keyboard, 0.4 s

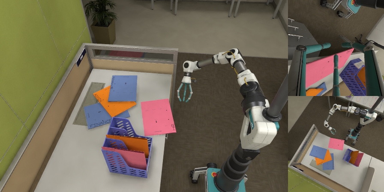R 274 1381 1195, -16 74 -65, -19 -67 -72, 40, tips 0 -26 200, 23 13 200, -23 13 200. Base. Camera 1452, -3 74 67, 100 4 0

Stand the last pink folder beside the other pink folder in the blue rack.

> d10 r2 s62 k3 q29
